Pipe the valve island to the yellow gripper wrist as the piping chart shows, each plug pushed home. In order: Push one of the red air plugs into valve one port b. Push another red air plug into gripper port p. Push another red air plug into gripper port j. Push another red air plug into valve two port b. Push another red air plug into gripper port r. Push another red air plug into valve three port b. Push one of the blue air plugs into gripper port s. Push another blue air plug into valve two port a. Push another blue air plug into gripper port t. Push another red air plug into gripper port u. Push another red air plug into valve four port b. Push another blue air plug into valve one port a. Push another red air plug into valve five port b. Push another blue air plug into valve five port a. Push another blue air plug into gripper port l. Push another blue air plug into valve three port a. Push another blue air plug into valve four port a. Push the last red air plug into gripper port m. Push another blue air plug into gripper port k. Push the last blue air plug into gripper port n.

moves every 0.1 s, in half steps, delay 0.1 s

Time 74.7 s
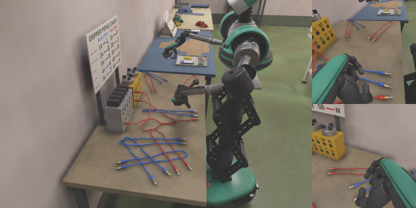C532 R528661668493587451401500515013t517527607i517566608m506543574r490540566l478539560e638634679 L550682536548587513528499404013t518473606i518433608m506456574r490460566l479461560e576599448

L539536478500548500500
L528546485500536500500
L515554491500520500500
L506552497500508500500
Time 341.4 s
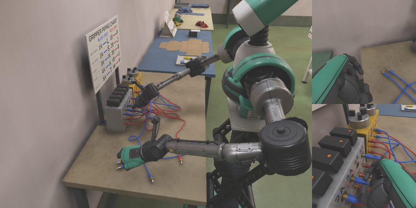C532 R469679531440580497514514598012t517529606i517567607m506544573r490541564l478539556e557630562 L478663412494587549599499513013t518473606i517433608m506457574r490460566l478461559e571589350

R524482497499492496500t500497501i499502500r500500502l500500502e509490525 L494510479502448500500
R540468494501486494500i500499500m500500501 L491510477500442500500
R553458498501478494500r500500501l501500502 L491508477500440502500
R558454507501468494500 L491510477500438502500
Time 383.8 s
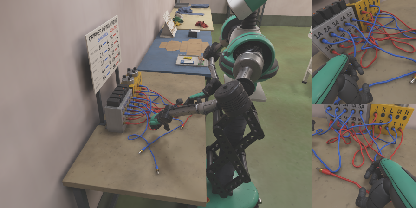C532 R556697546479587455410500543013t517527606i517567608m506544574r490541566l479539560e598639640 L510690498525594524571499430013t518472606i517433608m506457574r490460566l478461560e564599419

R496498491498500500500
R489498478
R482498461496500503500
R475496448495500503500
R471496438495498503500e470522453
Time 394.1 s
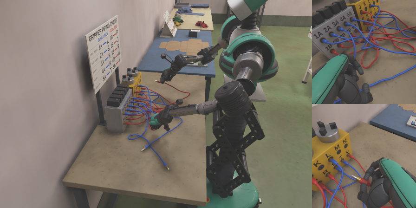C532 R506668588450585483500519598000t518537606i518560607m506545563r490543556l478542551e585640631 L510690498525594524571499430013t518472606i517433608m506457574r490460566l478461560e564599419

R437508564494534501500t502517489i504484490
R436518548496522501500t502519488i503482489
R438526529500512500500t502520487i504481488
R448534515
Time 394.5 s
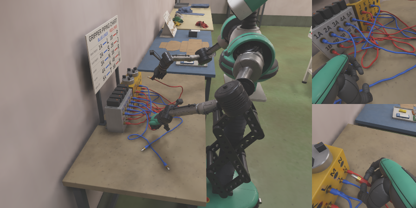C532 R492671601447585492522523595000t518538606i518560607m506545563r490543556l478542551e580639627 L510690498525594524571499430013t518472606i517433608m506457574r490460566l478461560e564599419

R463538508
R476538503500498502500e493500493
R486528501
R494516501
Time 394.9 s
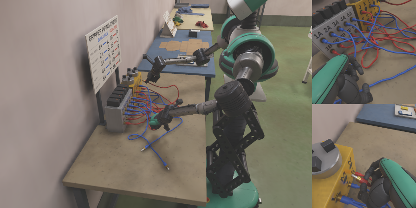C532 R485679603447585493522522595000t518538606i518560607m506545563r490543556l478542551e577638624 L510690498525594524571499430013t518472606i517433608m506457574r490460566l478461560e564599419

R498506500t502519487i504482488
Rt501514491i503486492m500500499r500500499
Rt501510494i502490494l500500499
Rt500508495i501491495
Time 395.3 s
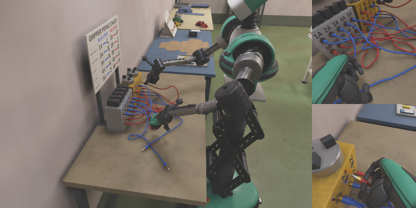C532 R484680603447585492522522595000t518538606i519560608m506545562r490543556l478542551e577639624 L510690498525594524571499430013t518472606i517433608m506457574r490460566l478461560e564599419

hold
Rl500500501
hold
hold
R500500500500498498500
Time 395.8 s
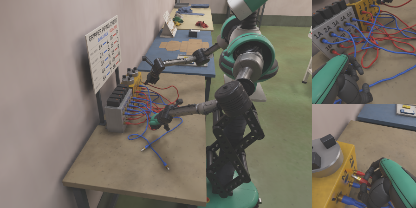C532 R484680603447585492522522595000t518538606i518560607m506545562r490543555l478542551e577639624 L510690498525594524571499430013t518472606i517433608m506457574r490460566l478461560e564599419

R500500498499496496500
R498498498498492490500
R498498498497488486500
R498498498497484484500
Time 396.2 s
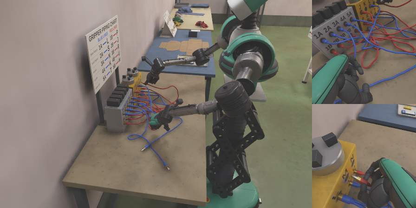C532 R484680603452587490519522596000t518538606i518560607m506545562r490543555l477542551e576638624 L510690498525594524571499430013t518472606i517433608m506457574r490460566l478461560e564599419

R498500498496484482500
R498498498497488486500
R498498498498492490500
R500500500499496494500
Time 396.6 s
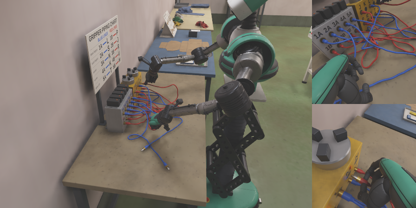C532 R484680602463591484512522597000t518538606i518560607m506545562r490543555l477542551e574636624 L510690498525594524571499430013t518472606i517433608m506457574r490460566l478461560e564599419

R500498502500498498500
hold
hold
R500500500
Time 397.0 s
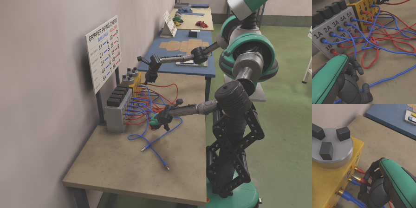C532 R484680602465592483511522597000t518538606i518560607m506545562r490543555l477542551e574636624 L510690498525594524571499430013t518472606i517433608m506457574r490460566l478461560e564599419

hold
hold
R494498501498498498500
R490498502498498500500
R486498503499502504500
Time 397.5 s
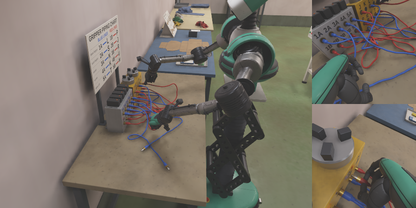C532 R483680602464592482510523597000t518538606i518560607m506545562r490543555l477542551e573635624 L510690498525594524571499430013t518472606i517433608m506457574r490460566l478461560e564599419

R486500503502506510500
R488498502503510516500
R492496502504512518500t502510495m500500501
R492496502503510516500t502512493i502489493r500500501
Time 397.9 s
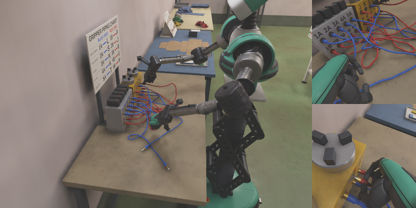C532 R481680603455588486514523596000t517537606i518560607m506545562r490543555l477542551e574636623 L510690498525594524571499430013t518472606i517433608m506457574r490460566l478461560e564599419

R492498502502508510500t503514492i503487492
Rt503516490i503485490
Rt504518489i504483489
Rt503520487i502481487
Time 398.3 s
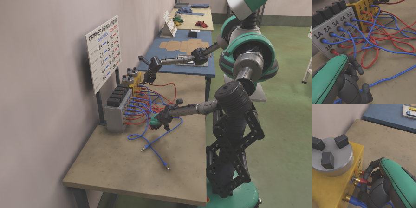C532 R480680603451587488517523596000t518538606i520561608m506545563r490543556l478542551e574637622 L510690498525594524571499430013t518472606i517433608m506457574r490460566l478461560e564599419

hold
Rt504518489i504483489r500500499l501500500
Rt504518488i504482488
R496500501t504519488i504481488
